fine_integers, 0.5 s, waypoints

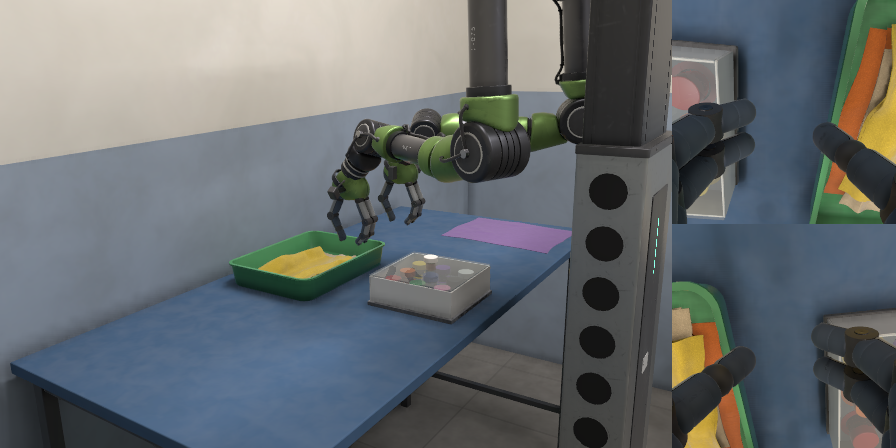R 424 -98 147, 0 0 -100, -100 0 0, 34, tips 0 -26 145, 12 25 146, -12 25 147. L 432 103 147, -1 0 -100, 100 0 -1, 35, tips 0 27 146, 12 -25 146, -12 -25 147. Base. Camera -399 1269 555, 58 -77 -26, -80 -59 -3
42434,-9848,14743,22156,-22235,-4,3446,0,-2634,14520,1151,2500,14629,-1152,2543,14653,43208,10345,14668,-22138,-22244,101,3500,0,2672,14559,1152,-2541,14632,-1151,-2536,14678,0,0,0

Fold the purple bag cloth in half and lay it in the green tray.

42272,-10022,14808,22158,-22292,-26,3507,0,-2661,14526,1152,2563,14611,-1151,2589,14635,43120,10210,14730,-22104,-22286,11,3515,0,2711,14486,1151,-2505,14584,-1152,-2539,14590,-4689,-11231,-1
